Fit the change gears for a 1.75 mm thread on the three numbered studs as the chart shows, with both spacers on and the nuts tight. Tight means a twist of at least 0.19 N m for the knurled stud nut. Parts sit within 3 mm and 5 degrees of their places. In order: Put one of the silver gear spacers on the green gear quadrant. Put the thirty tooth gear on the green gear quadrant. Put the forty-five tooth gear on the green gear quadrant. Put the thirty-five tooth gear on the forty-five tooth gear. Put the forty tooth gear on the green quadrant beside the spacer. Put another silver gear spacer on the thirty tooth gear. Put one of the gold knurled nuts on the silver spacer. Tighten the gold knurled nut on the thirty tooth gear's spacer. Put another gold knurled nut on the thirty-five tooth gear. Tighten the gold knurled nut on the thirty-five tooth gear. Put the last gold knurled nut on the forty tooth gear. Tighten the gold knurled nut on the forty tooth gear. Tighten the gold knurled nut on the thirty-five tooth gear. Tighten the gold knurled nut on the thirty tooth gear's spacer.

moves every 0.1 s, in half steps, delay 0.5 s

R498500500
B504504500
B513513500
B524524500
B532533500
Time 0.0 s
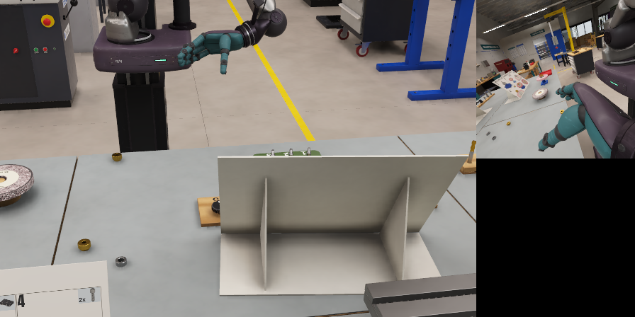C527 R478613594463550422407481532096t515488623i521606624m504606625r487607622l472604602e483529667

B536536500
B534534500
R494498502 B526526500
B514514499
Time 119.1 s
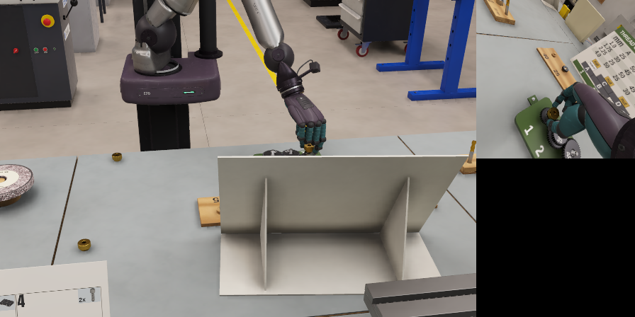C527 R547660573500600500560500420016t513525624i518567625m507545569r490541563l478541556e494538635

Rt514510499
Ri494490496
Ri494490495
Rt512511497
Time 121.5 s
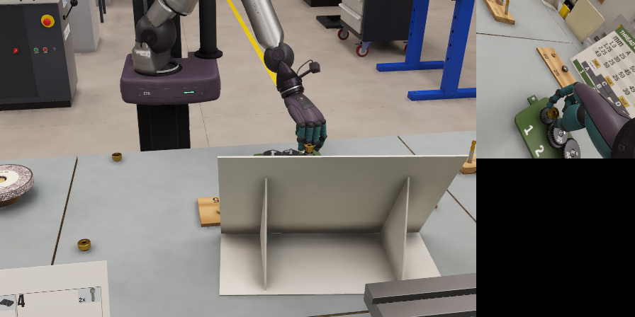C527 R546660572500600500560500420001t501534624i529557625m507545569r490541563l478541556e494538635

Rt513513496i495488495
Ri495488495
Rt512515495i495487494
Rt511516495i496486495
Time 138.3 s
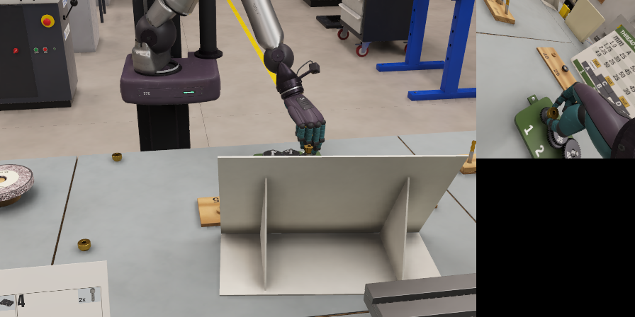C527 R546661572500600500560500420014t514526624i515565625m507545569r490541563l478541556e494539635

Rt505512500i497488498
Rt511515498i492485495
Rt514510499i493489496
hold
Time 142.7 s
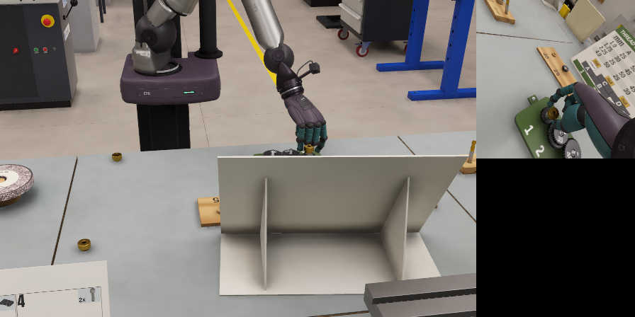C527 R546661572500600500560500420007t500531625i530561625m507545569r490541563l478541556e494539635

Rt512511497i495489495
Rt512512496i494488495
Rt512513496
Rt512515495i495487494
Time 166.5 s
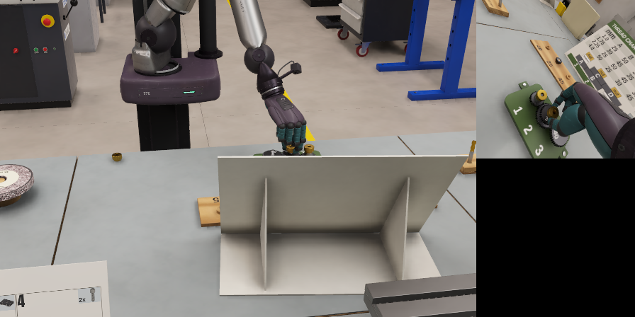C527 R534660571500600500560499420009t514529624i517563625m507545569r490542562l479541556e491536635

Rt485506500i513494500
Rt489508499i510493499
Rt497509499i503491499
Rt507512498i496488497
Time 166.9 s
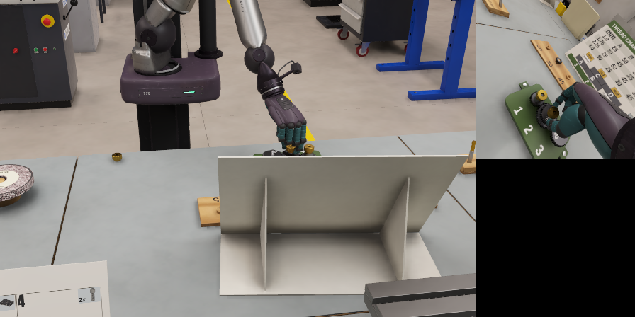C527 R535660571500600500560499420016t515525624i516567625m507545569r490542562l479541556e491536635

Rt511514498i492485496
Rt512509499i493488496
Rt512508499i494489496
Rt513509498i495489495
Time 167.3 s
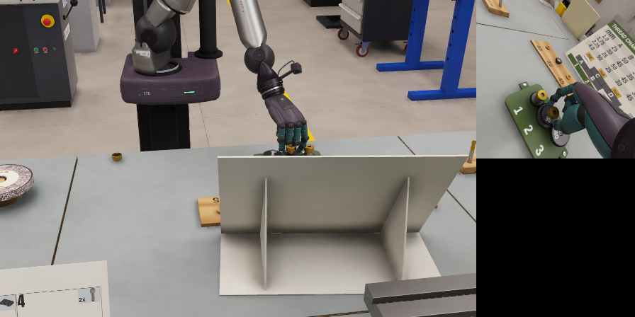C527 R535660571500600500560499420007t500531624i530561625m507545569r490542562l479541556e491536635

Ri494488495
Rt513511496i494488494
Ri494487494
Rt513513495i495486494
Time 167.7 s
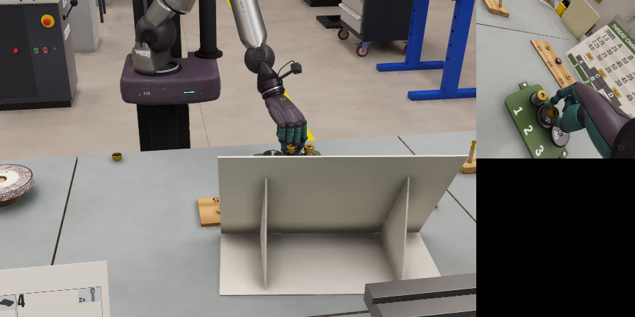C527 R535660571501600499560499420002t503535624i527559625m507545569r490542562l479541556e491536635

hold
Rt510515495i498485495
Rt503499500i497501500
Rt501497500i498504500
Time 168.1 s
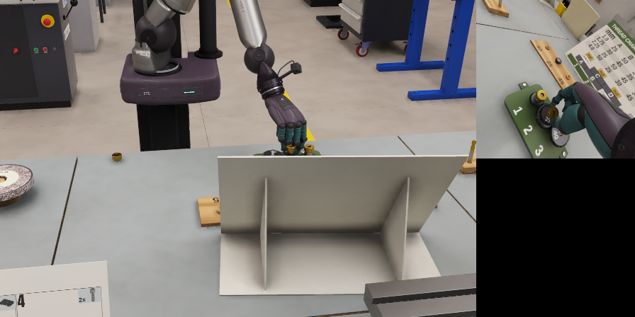C527 R534660571500600500560499420007t508532624i522562625m507545569r490542562l479541556e491536635

Rt500495500i499505500
Rt497497500i503503500
Rt491500500i509500500
Rt486505500i513496500
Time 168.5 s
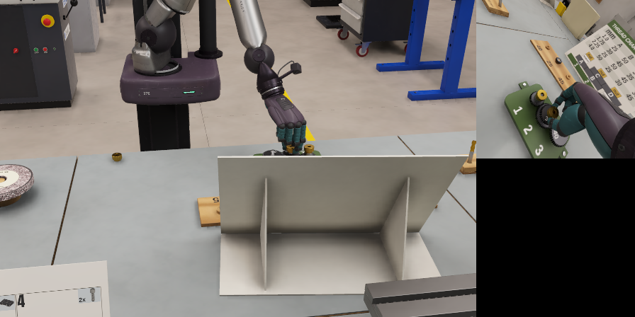C527 R534660571500600500560499420010t515529624i516563625m507545569r490542562l479541556e491536635

Rt487507500i513493500
Rt494508499i507492499
Rt503511499i499489498
Rt510514498i493486496
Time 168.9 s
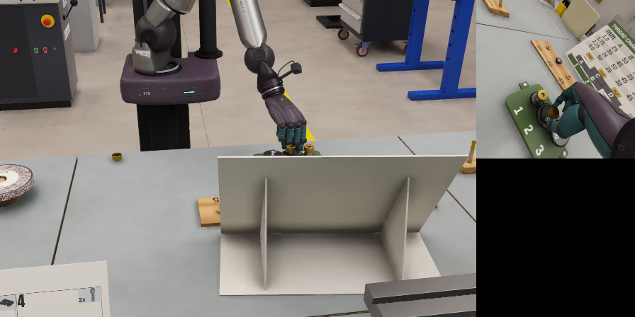C527 R535660571500600500560499420016t513525624i517568625m507545569r490542562l479541556e491536635

R498500502t511514498i492485495
Rt512509499i493489496
Rt513508498
Rt513509498i494489495
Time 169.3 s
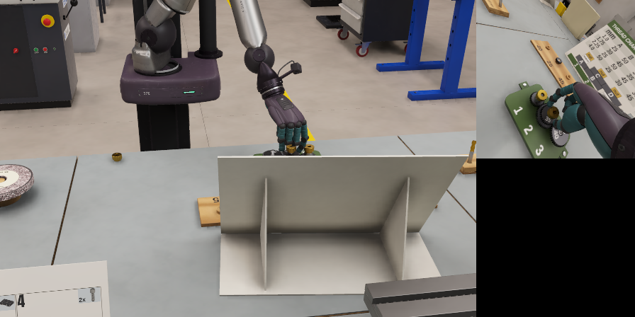C527 R535660571500600500560499420005t500532624i531560625m507545569r490542562l479541556e491536635

Rt513510497i494488495
Rt513511496i494488494
Rt513512495i494487494
Rt512514495
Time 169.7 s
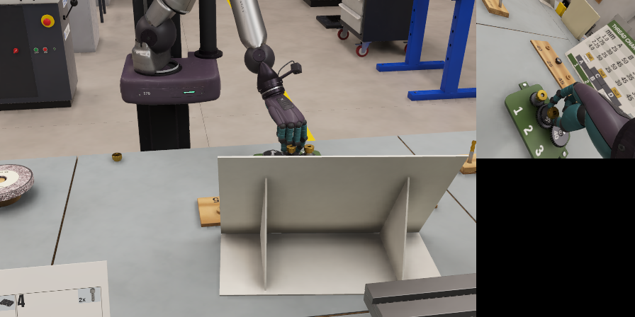C527 R535660571501600499560499420001t503535624i527559625m507545569r490542562l479541556e491536635

Rt511515495i497485495
Ri499485495
Rt502498500i498502500
Rt500495500i499505500
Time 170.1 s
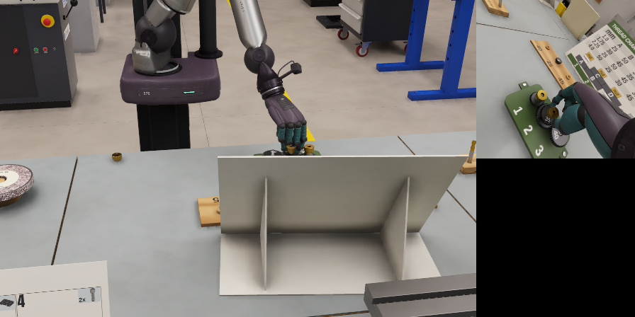C527 R535660571500600499560499420007t508532624i522562625m507545569r490542562l479541556e491536635

Rt498495500i501504500
Rt493498500i506502500
Rt488502500i512497500
Rt486507500i514494500
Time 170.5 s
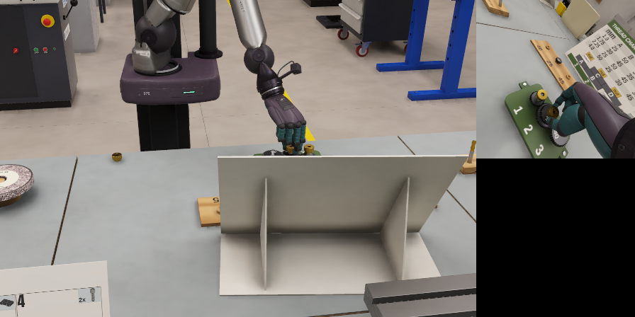C527 R534660571500600500560499420009t515530624i516563625m507545569r490542562l479541556e491536635

Rt490508500i509492500
Rt499510499i502491498
Rt508513498i495487496
Rt512515497i492485495
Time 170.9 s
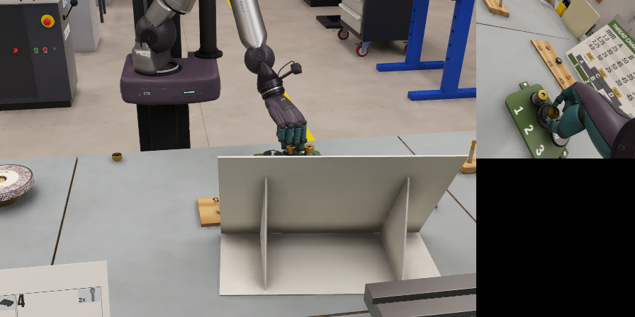C527 R535660571500600500560499420016t511525624i519567625m507545569r490542562l479541556e491536635

Rt512508499i493489496
Rt512508499
Rt513508498i494489495
Rt512510497i494488495
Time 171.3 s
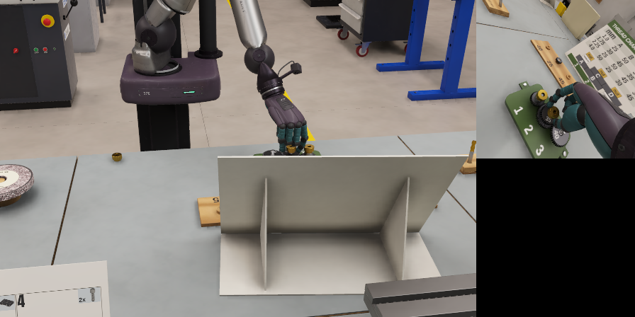C527 R535660571500600500560499420002t501534624i530559625m507545569r490542562l479541556e491536635

Rt512511496i493488495
Rt512513495
Rt511514495i495486494
Rt510515495i497486495
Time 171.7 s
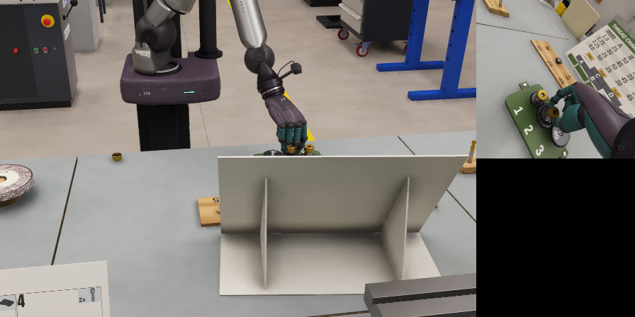C527 R535660571500600499560499420003t504534624i527559625m507545569r490542562l479541556e491536635

Rt508516495
Rt502499500i498501500
Rt500496500i499504500
Rt499495500i499505500
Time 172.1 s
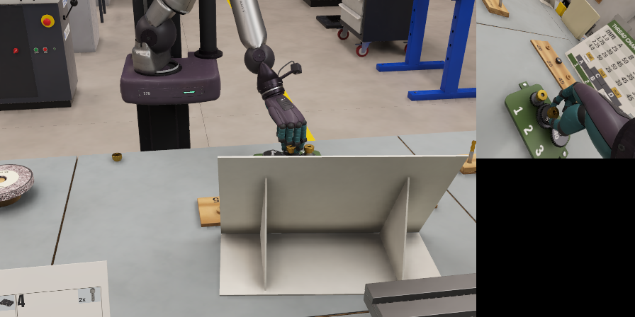C527 R535660571500600499560499420008t511530624i520562625m507545569r490542562l479541556e491536635

Rt496497499i504503499
Rt490501500i510499500
Rt486505500i513495500
Rt487508500i512493500
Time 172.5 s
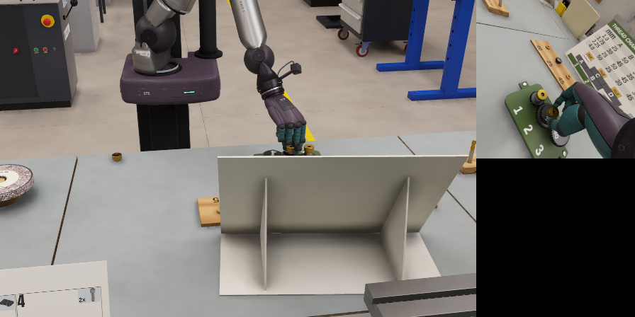C527 R534660571500600499560499420011t515528624i516564625m507545569r490542562l479541556e491536635

Rt495509499i505492499
Rt505512499i497489498
Rt511514498i492485496
Rt513509499i493488496
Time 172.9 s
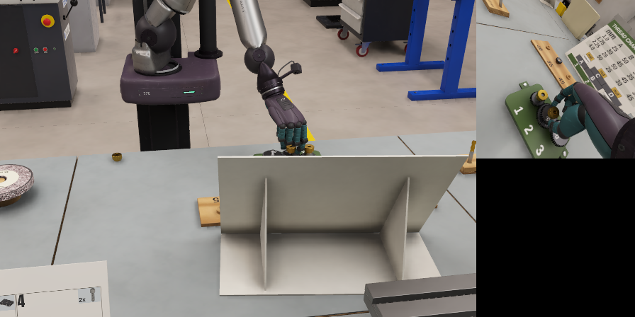C527 R535660571500600500560499420015t509525624i522567625m507545569r490542562l479541556e491536635

hold
Rt513509498i494489495
Rt512510497
Rt512511496i493488494
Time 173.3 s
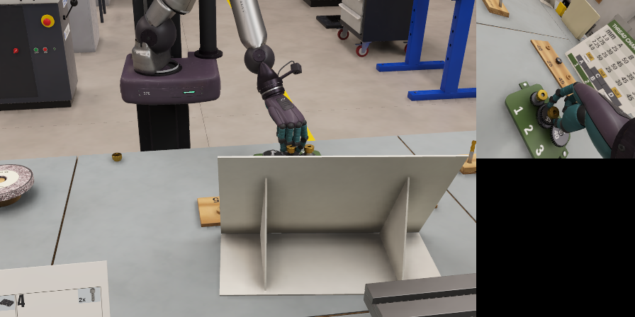C527 R535660571500600500560499420001t502536624i529558625m507545569r490542562l479541556e491536635

Rt512512496
Rt512513495i494487494
Rt511515495i496486495
Ri497485495
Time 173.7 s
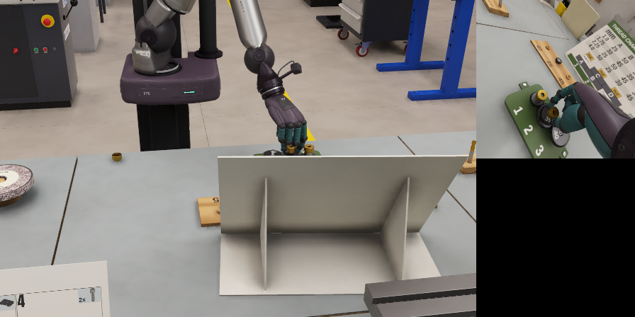C527 R535660571500600499560499420004t505533624i527560625m507545569r490542562l479541556e491536635

Rt503500500i497500500
Rt500497500i498503500
Rt500495500i500504500
Rt498497499i502503499
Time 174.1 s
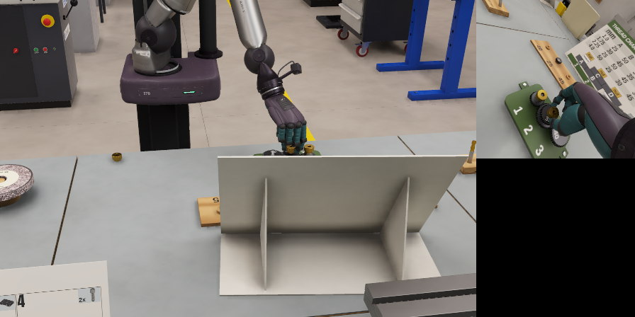C527 R534660571500600500560499420009t512530624i520563625m507545569r490542562l479541556e491536635

Rt492499500i507501500
Rt487504500i512497500
Rt486507500i513494500
Rt492508499i508492499
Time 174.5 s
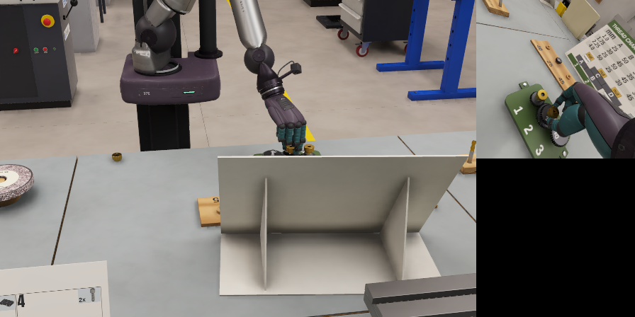C527 R534660571500600500560499420013t515527624i515565625m507545569r490542562l479541556e491536635

Rt501510499i500490498
Rt509513499i494486497
Rt511514498i492485496
Rt512509499i493489496
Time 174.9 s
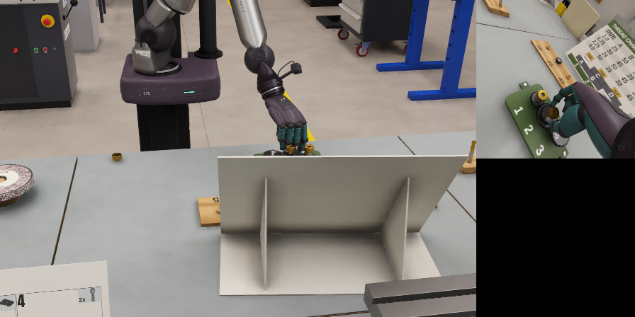C527 R535660571500600500560499420013t505527624i525566625m507545569r490542562l479541556e491536635

Rt513509498
hold
Rt513510497i495488495
Rt513511496i494487494
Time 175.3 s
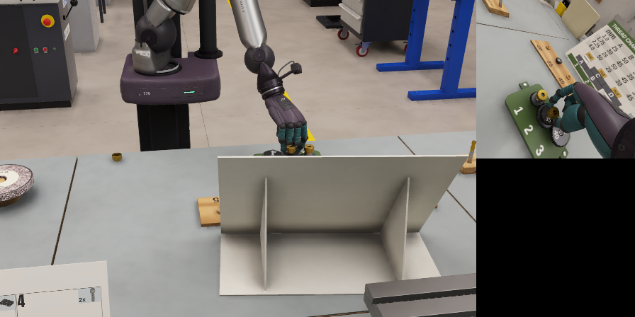C527 R535660571500600500560499420001t502535624i529558625m507545569r490542562l479541556e491536635

Rt513512495i494487494
Rt512514495i495486494
Rt510515495i497485495
Rt508516495
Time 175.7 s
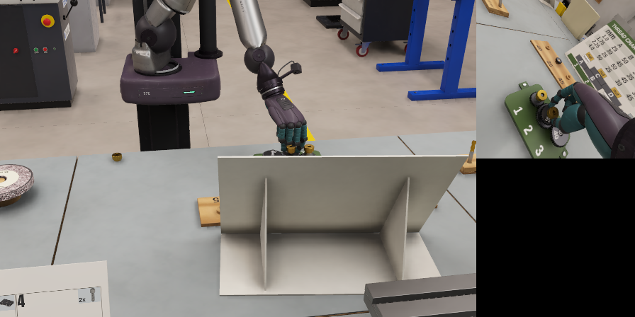C527 R535660571501600499560499420004t505533624i526560625m507545569r490542562l479541556e491536635

Rt502498500i498502500
Rt500495500i499504500
Rt499495500i500504500
Rt494498500i505502500
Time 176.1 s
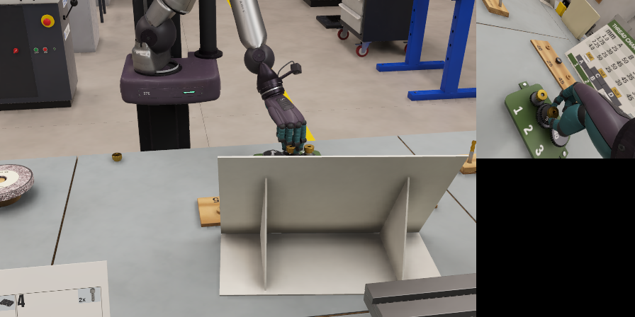C527 R534660571500600499560499420009t513530624i518563625m507545569r490542562l479541556e491536635

Rt489502500i511499500
Rt485506500i513495500
Rt489508499i510493499
Rt497509499i503491498
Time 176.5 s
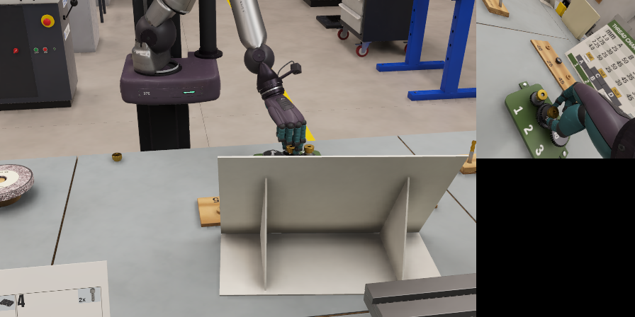C527 R535660571500600499560499420014t515527624i516566625m507545569r490542562l479541556e491536635

Rt506512499i496488497
Rt511514498i492485496
Rt513509499i494488496
Ri494489496
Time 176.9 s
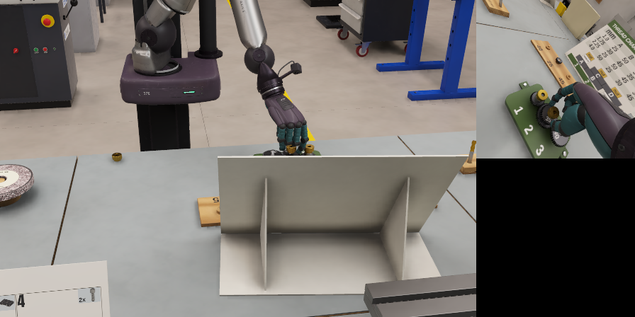C527 R535660571500600500560499420011t502528624i528564625m507545569r490542562l479541556e491536635

Rt513509498
Ri493488495
Rt513511496
Rt513512496i494487494
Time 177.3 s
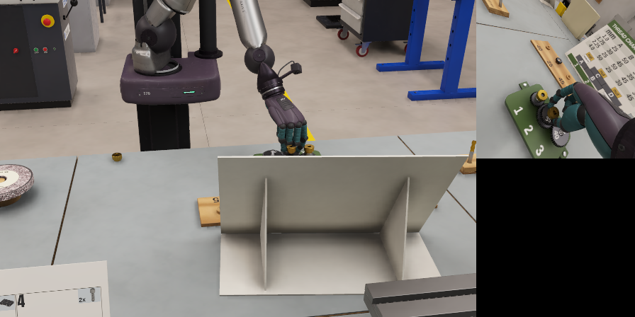C527 R535660571500600499560499420001t502535624i527558625m507545569r490542562l479541556e491536635

Rt513513495i495486494
Rt512514495i496486494
hold
Rt503499500i497501500
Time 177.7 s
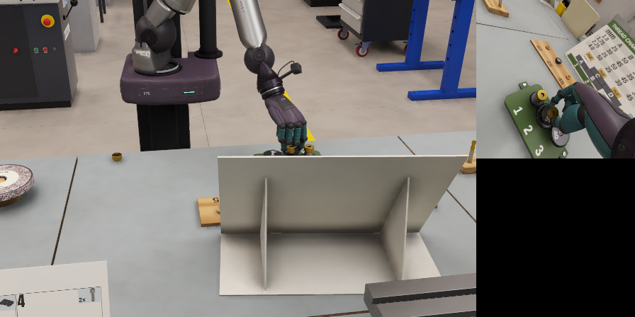C527 R535660571501600499560499420005t505533624i525561626m507545569r490542562l479541556e491536635

Rt501496500i498504500
Rt501495500i499505500
Rt497497500i503503500
Rt491500500i508500500
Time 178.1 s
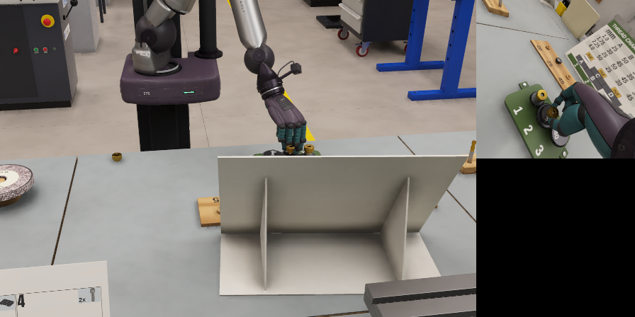C527 R534660571500600499560499420009t513530624i518563625m507545569r490542562l479541556e491536635

Rt486505500i513495500
Rt487507500i513493500
Rt494509499i507492499
Rt503511499i498489498
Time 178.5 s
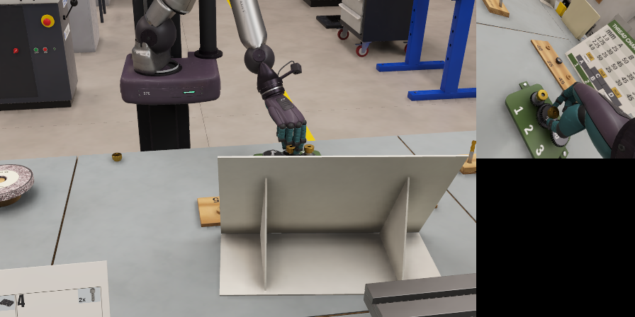C527 R535660571500600500560499420015t515526624i516567625m507545569r490542562l479541556e491536635

Rt510514498i493486496
Rt511514498i492486495
Rt512509499i493489496
Rt513509498
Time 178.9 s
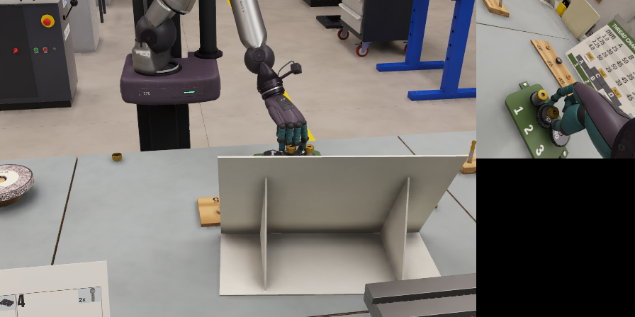C527 R535660571500600500560499420009t501530624i530562625m507545569r490542562l479541556e491536635

Ri494489495
Rt513511497
Rt513512496i495487494
Rt513513495i495487494
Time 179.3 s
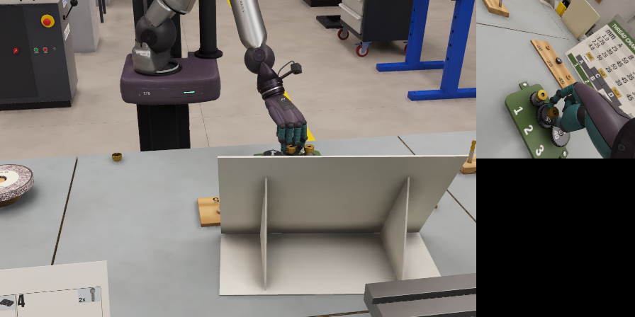C527 R535660571500600500560499420001t502536624i528558625m507545569r490542562l479541556e491536635

Ri495486494
Rt511515495i496485495
Ri498485495
Rt503497500i498502500
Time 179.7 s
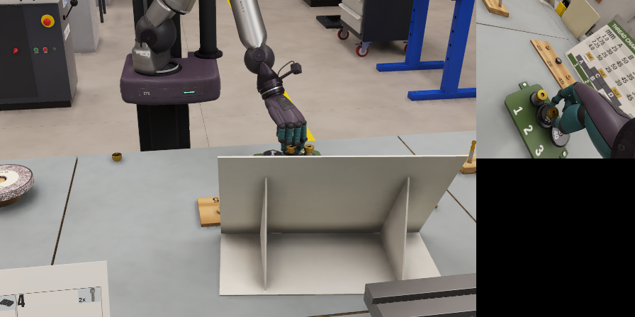C527 R534660571500600499560499420006t507532624i524561625m507545569r490542562l479541556e491536635

Rt501495500i499505500
Rt498495500i501504500
Rt493498500i506502500
Rt488503500i512497500
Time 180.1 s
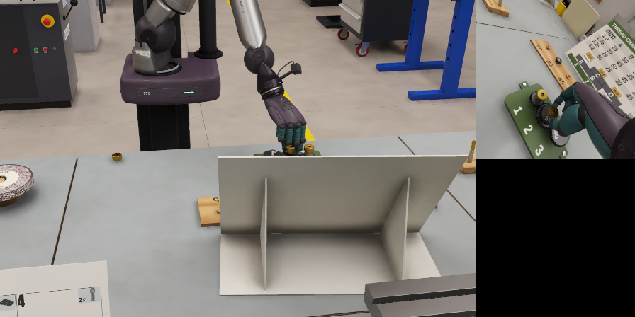C527 R534660571500600500560499420009t514530624i517563625m507545569r490542562l479541556e491536635

Rt486507500i514494500
Rt490508499i509492499
Rt499510499i502491498
Rt508513499i495487497
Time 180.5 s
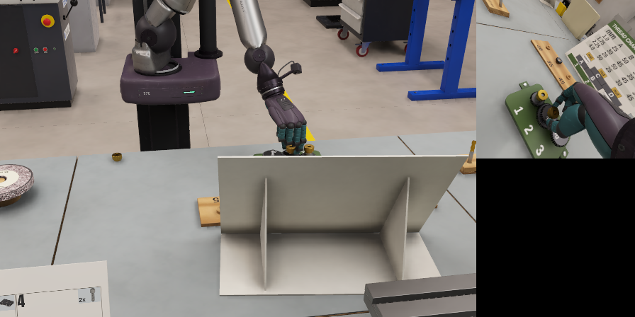C527 R535660571500600500560499420016t515525624i516567625m507545569r490542562l479541556e491536635

Rt511514498i492485496
R498500502t512509499i493489496
Rt512508499
Rt513509498i494489495
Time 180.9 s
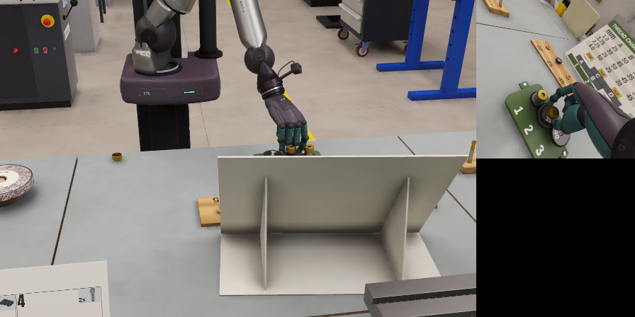C527 R535660571500600500560499420006t500532624i530561625m507545569r490542562l479541556e491536635

Rt513510497i494488495
Rt514511496i494488495
Ri494487494
Rt513513495i495486494
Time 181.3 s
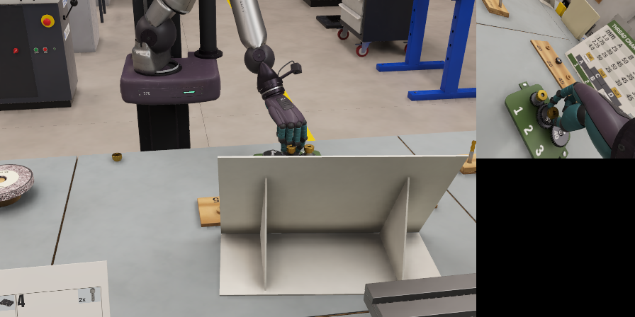C527 R535660571501600499560499420002t503535624i527559625m507545569r490542562l479541556e491536635

Ri496486495
Rt510516495
Rt502499500i497501500
Rt501496500i499504500
